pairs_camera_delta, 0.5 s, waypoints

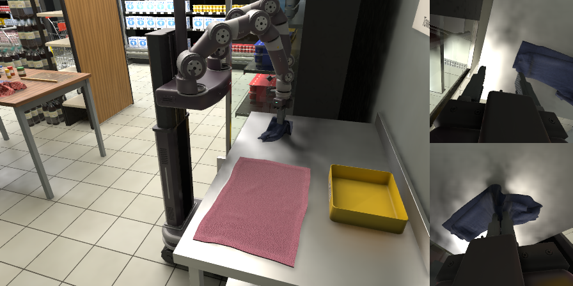R 320 -108 1421, 3 88 47, -68 37 -64, 7. L 375 -228 1603, 3 88 47, -17 47 -87, 59. Base. Camera 1533, -2 -88 -48

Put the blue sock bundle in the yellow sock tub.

R: position x=+48 y=-108 z=-138 rotation rx=-6.7 ry=-2.7 rz=-10.2 grip=-1 | L: position x=+0 y=+0 z=+0
